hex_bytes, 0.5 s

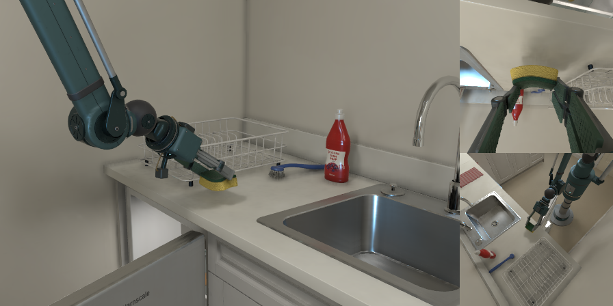R -37 400 1379, 57 57 59, -72 0 69, 73. Camera 1406, 0 25 97, 100 0 0

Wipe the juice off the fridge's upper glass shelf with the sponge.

A3BC534B288B8AB8498F6
